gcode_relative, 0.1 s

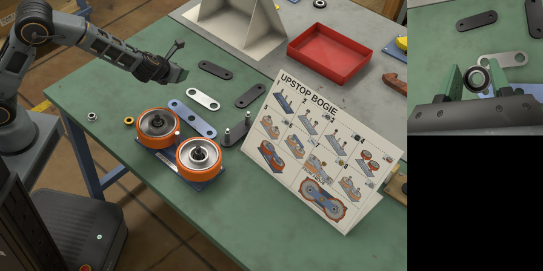R 387 -462 139, 70 -32 -64, -43 -90 -2, 45. Base. Camera -725 -828 1229, 61 15 -78, 24 -97 0

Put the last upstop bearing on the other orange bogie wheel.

G91 G1 X-21.7 Y-10.8 Z3.8 A0.1 B0.0 C-1.8 S33.6
